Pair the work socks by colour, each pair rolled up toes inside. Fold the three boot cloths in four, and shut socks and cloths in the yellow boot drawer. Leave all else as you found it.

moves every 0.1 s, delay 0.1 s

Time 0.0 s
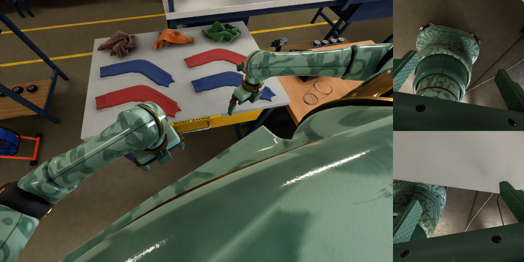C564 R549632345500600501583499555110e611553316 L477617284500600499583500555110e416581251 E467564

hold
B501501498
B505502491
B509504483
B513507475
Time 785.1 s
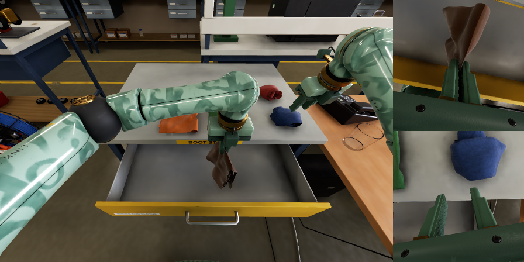C549 R587581349500595531598495518034e615566277 L523599316500600499600500501003e452551303 E500549

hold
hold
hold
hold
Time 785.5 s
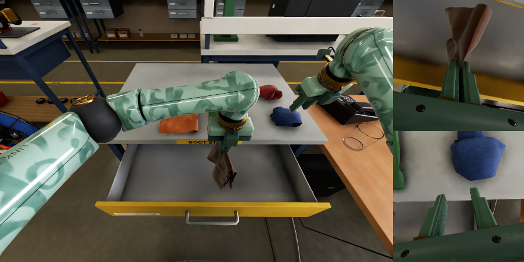C549 R587581349500595531598495518034e615566277 L523599316500600499600500501003e452551303 E500549

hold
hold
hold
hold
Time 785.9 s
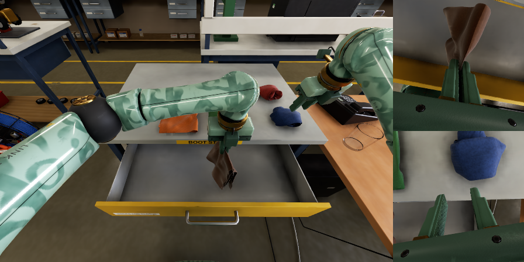C549 R587581349500595531598495518034e615566277 L523599316500600499600500501003e452551303 E500549

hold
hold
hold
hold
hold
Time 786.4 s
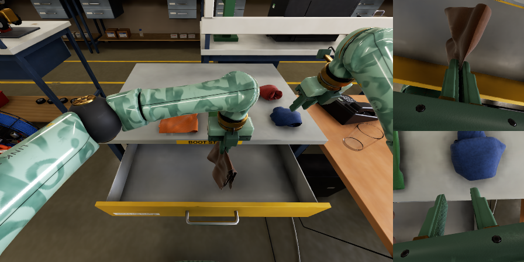C549 R587581349500595531598495518034e615566277 L523599316500600499600500501003e452551303 E500549

L500500499
L500504499
L499508498
L497513498
L494515499501500499500
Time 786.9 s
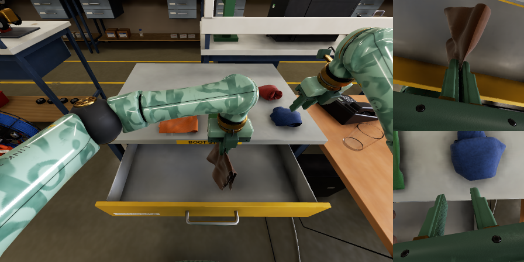C549 R587581349500595531598495518034e615566277 L523602315500600500600500501003e451553303 E500549

L491515499501500498500
L488514499500500496500
L487513499500500495500
L487513499500500495500
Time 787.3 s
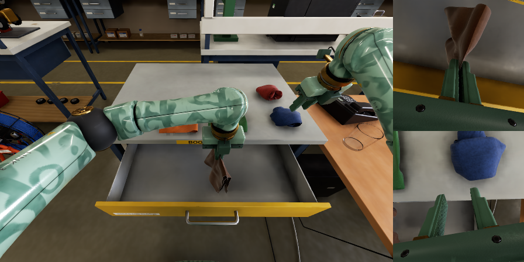C549 R587581349499595531598495518034e615566277 L519608315503600500600497501003e446558302 E500549

L487513500500501494500
L488512500500500493500e478521492
L487512499500500493500e478521490
L487512499500500493500
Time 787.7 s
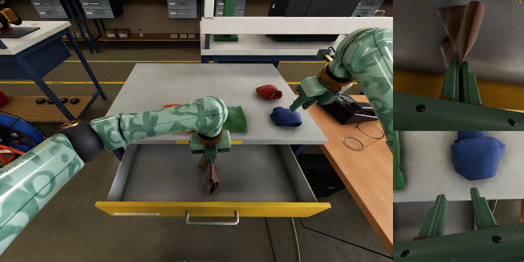C549 R587581349499595531598495518034e615566277 L514614315512599500599488501003e437566299 E500549

L487512500500500493500
L487512500500500493500
L487512500500500493500
L487512499500500492500
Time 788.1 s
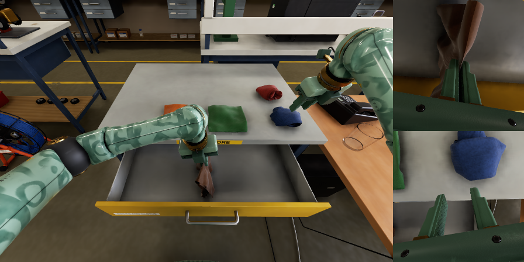C549 R587581349499595531598495518034e615566277 L507620315524597500597476501003e424575293 E500549

L487511499500500492500
L487512499500500493500
L488512500500500493500
L488512500500500493500
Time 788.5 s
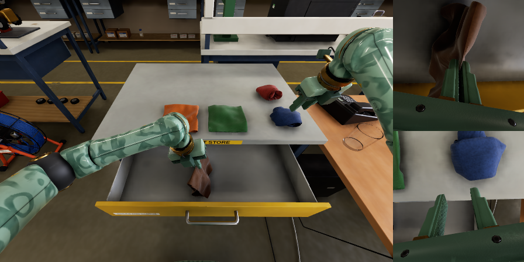C549 R587581349499595531598495518034e615566277 L502625315535594500594465501003e416581286 E500549

L488512500500500492500
L488513499500500492500
L487513499501500493500
L487512500501500493500
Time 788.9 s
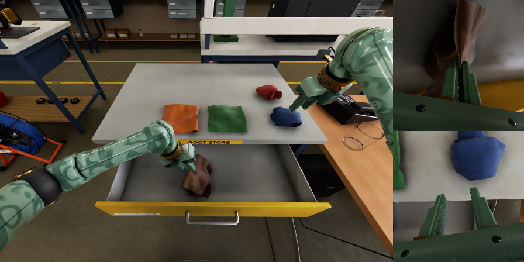C549 R587581349499595531598495518034e615566277 L497630315544590500590456501003e410585280 E500549

L488512499500500493500
L487512499500500493500
L487512499500500494500
L487511500500500494500
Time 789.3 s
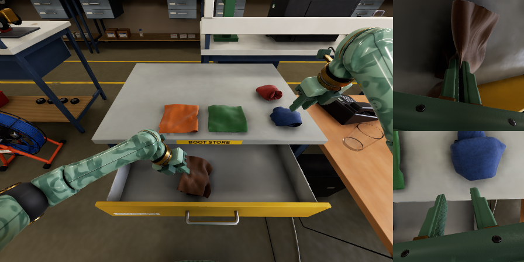C549 R587581349499595531598495518034e615566277 L491636315554584501584446500003e403588271 E500549

L487511500500500493500
L486511500500500493500
L485509499500500493500
L485507499500500494500
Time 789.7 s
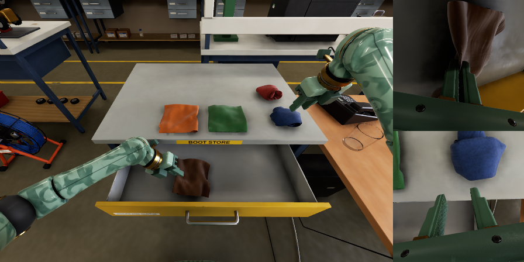C549 R587581349499595531598495518034e615566277 L486640315561579501579439500003e399590266 E500549

L488505500500500496500
L491503500500500497500
hold
L499500499
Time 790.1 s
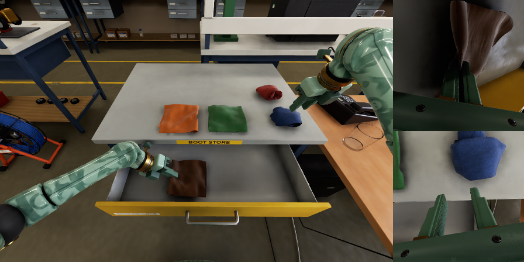C549 R587581349499595531598495518034e615566277 L480643315566575501575434500003e396590262 E500549

hold
hold
hold
L500499500500500500517
hold
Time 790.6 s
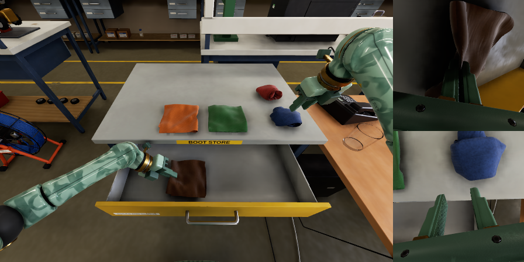C549 R587581349500595531598495518034e615566277 L480643315567575501575433500003e396590262 E500549

hold
hold
hold
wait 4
L494498499
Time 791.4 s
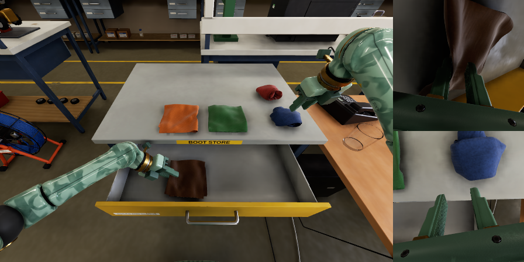C549 R587581349500595531598495518034e615566277 L480643315567574501574433501020e396590262 E500549

L488496499
L483492499500500501500
L481488499500500503500
L482483500500500504500
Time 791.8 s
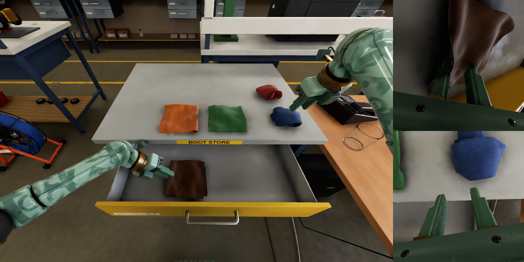C549 R587581349500595531598495518034e615566277 L475641315566575501575434501020e393588261 E500549

L486479500500500505500
L490477500500500507500
L492477499500500508500
L493476500500500510500
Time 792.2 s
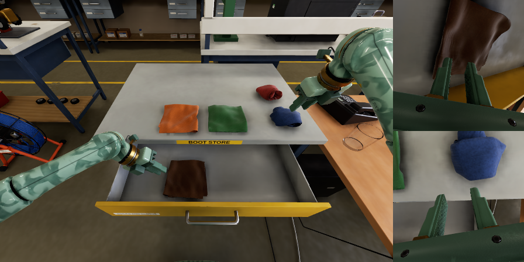C549 R587581349500595531598495518034e615566277 L468630315557582501582443501020e387580263 E500549

L494475501500500511500
L495476502499500511500
L495476502499500511500
L496475502500500511500
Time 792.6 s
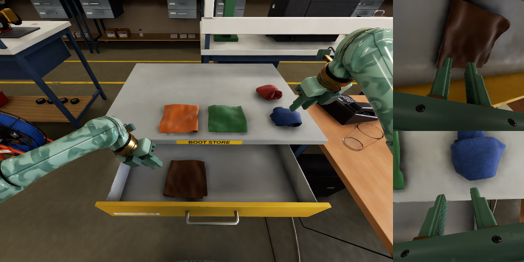C549 R587581349500595531598495518034e615566277 L466621315545589501589455501020e386574267 E500549

L497476503500500510500
L498480502500500508500
L499487501500501505500
L499493501
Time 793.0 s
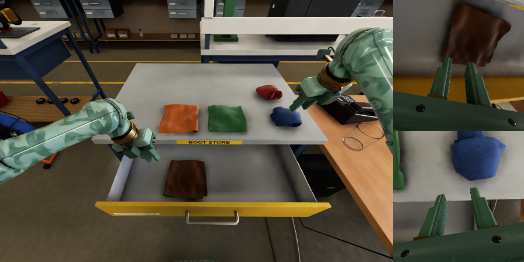C549 R587581349500595531598495518034e615566277 L465612317532595501595468501020e388566275 E500549

L499497500499500501500
hold
hold
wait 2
L505492504501500502520
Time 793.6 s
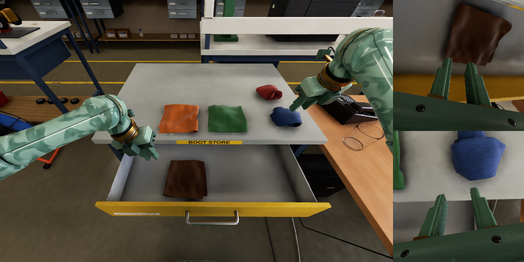C549 R587581349500595531598495518034e615566277 L465611317531595500595469501020e388566276 E500549

L511484510502500504500
L516477516502500507500e522488526
L519474520502499509500
L522475525503499510500
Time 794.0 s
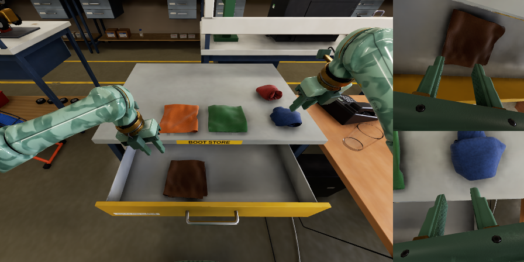C549 R587581349500595531598495518034e616566277 L469605321525597502597475500040e393563283 E500549

L524480529504500511500
L524489531504500509500
L525495533503499506500
L525499535503499504500
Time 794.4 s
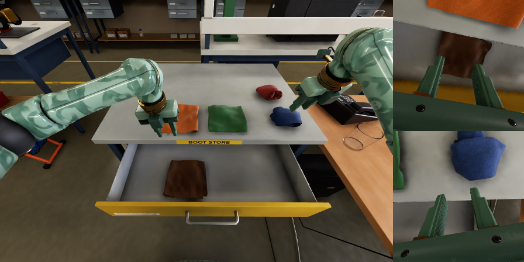C549 R587581349500595531598495518034e615566277 L480597335510599507600490500040e414553298 E500549

L525501536503500503500
L523503536504500503500
L522504537504500503500
L522506538503500502500
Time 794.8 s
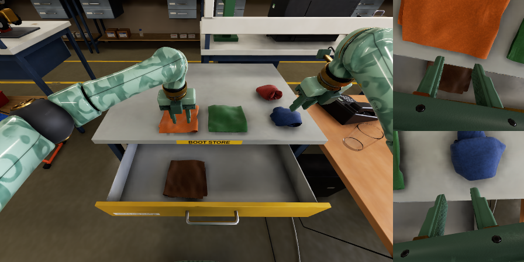C549 R587581349500595531598495518034e615566277 L489598349504599510600495501040e428552302 E500549

L520507536503500502500
L516507529503500502500
L510505520503500501500
L504503510
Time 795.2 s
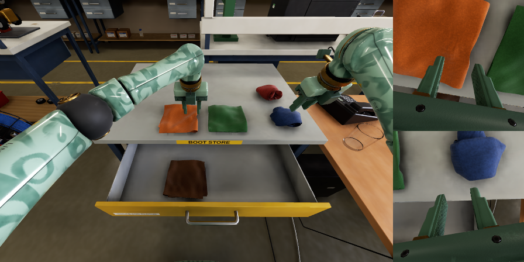C549 R587581349500595531598495518034e615566277 L498601365500599512600500501040e452549303 E500549

hold
L500501500501500500500
hold
L500501500
